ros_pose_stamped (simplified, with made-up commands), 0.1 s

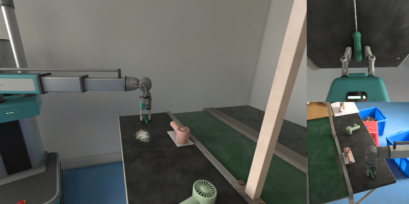R 473 727 765, 0 0 -100, -28 -96 0, 31. Camera 1156 355 1112, -81 50 -31, 52 85 1
pose: {position: {x: 0.4727, y: 0.7271, z: 0.7647}, orientation: {x: -0.990, y: 0.143, z: 0.000, w: 0.002}}
gripper: {position: 0.0306}

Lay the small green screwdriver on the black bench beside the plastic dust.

pose: {position: {x: 0.4727, y: 0.7271, z: 0.7646}, orientation: {x: -0.990, y: 0.143, z: 0.000, w: 0.003}}
gripper: {position: 0.0387}
